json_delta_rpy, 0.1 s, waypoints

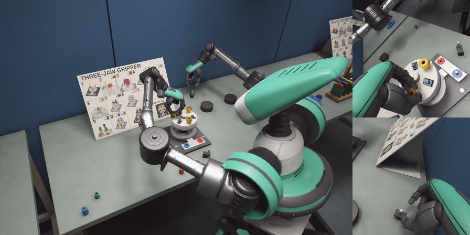R 665 -335 79, -16 13 -98, 64 77 0, 17, tips 15 24 125, 15 69 125, 6 44 74, -10 40 66, -22 39 59. L 525 -14 137, 0 0 -100, 54 84 0, 10, tips 23 -34 123, 22 -57 125, 4 -61 124, -10 -43 56, -22 -42 51. Base. Camera -61 700 840, 49 -61 -62, -77 -64 2

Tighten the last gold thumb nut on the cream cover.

{"right": {"position": {"x": 1.6, "y": -0.1, "z": -1.3}, "rotation": {"roll": -0.2, "pitch": 0.0, "yaw": 0.2}, "thumb": {"thumb_x": 0.0, "thumb_y": -0.1, "thumb_z": -0.7}, "index": {"index_x": -0.1, "index_y": 0.3, "index_z": 0.0}, "middle": {"middle_x": -0.1, "middle_y": 0.0, "middle_z": 0.6}, "ring": {"ring_x": 0.4, "ring_y": -0.4, "ring_z": 0.1}, "little": {"little_x": 1.1, "little_y": -0.5, "little_z": 0.0}}, "left": {"position": {"x": 2.8, "y": -0.2, "z": 0.0}, "rotation": {"roll": 0.0, "pitch": 0.3, "yaw": -3.5}, "grip": 0.00, "thumb": {"thumb_x": -9.0, "thumb_y": -32.5, "thumb_z": -16.6}, "index": {"index_x": -2.4, "index_y": 18.6, "index_z": -8.0}, "middle": {"middle_x": 0.7, "middle_y": 19.5, "middle_z": -10.0}, "ring": {"ring_x": -0.3, "ring_y": 0.6, "ring_z": 0.1}, "little": {"little_x": 0.4, "little_y": 0.0, "little_z": -0.1}}, "base": {"forward": 0.1, "left": 0.0, "turn_left": 0.0}}
